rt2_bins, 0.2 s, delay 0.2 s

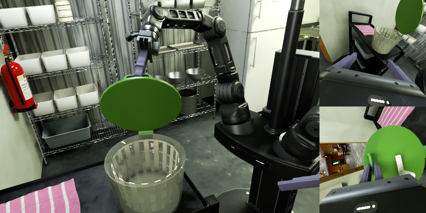R 574 -182 456, 64 49 -59, -35 -50 -79, 12. L 497 292 226, 44 -76 -48, -84 -54 9, 110. Camera 931 421 692, -52 -73 -45, -79 61 -7

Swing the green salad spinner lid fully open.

0 108 99 128 141 121 129 234 128 128 128 128 128 128 0
